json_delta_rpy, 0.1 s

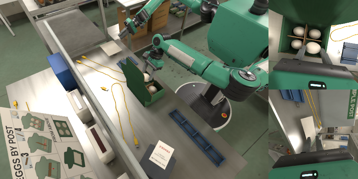R 598 -507 86, 90 7 -42, 42 3 91, 17. L 634 -104 86, 37 3 -93, 8 -100 0, 54. Base. Camera 967 360 726, -28 -52 -81, -87 49 -2

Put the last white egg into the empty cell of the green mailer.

{"left": {"position": {"x": -0.3, "y": -0.2, "z": -9.3}, "grip": 0.47}}
